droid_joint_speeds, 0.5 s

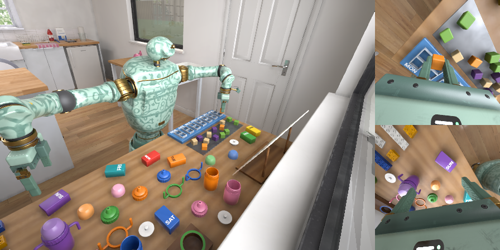R joints 147 78 -113 49 -148 138 -145, 417 -709 983, 1 1 -100, -87 49 0, 110. L joints 109 61 -86 120 133 -116 131, 473 271 884, 1 0 -100, 56 -83 0, 27. Torso joints 180. Base. Camera 992 -730 1411, -54 66 -51, 76 65 4

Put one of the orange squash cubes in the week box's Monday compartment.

[0.00, 0.00, 0.00, 0.00, 0.00, 0.00, 0.00, 0.00, -0.16, 0.36, 0.17, 0.47, 0.03, -0.03, -0.98, 0.81, 0.000, 0.000, 0.000, 0.000]
